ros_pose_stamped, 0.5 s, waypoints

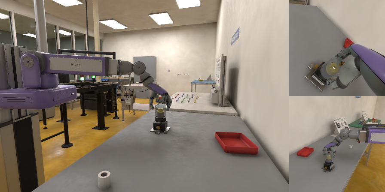R 668 29 125, -1 2 -100, 99 -15 -2, 65, tips 15 8 122, 24 87 123, 6 87 123, -9 32 78, -18 32 70. Base. Camera 642 -842 312, -7 99 -14, 100 7 -1
pose: {position: {x: 0.6676, y: 0.0286, z: 0.1253}, orientation: {x: -0.759, y: -0.652, z: 0.000, w: 0.010}}
gripper: {position: 0.0646}
thumb: {thumb_x: 0.0146, thumb_y: 0.0076, thumb_z: 0.1222}
index: {index_x: 0.0235, index_y: 0.0873, index_z: 0.1229}
middle: {middle_x: 0.0060, middle_y: 0.0871, middle_z: 0.1231}
ring: {ring_x: -0.0087, ring_y: 0.0315, ring_z: 0.0784}
little: {little_x: -0.0182, little_y: 0.0322, little_z: 0.0700}
base: {forward: 0.0000, left: 0.0000, turn_left: 0.000}

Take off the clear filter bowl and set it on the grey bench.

pose: {position: {x: 0.6688, y: 0.0288, z: 0.1260}, orientation: {x: -0.989, y: -0.147, z: -0.003, w: 0.002}}
gripper: {position: 0.0647}
thumb: {thumb_x: 0.0145, thumb_y: 0.0069, thumb_z: 0.1224}
middle: {middle_x: 0.0060, middle_y: 0.0869, middle_z: 0.1231}
ring: {ring_x: -0.0083, ring_y: 0.0309, ring_z: 0.0778}
little: {little_x: -0.0181, little_y: 0.0323, little_z: 0.0701}
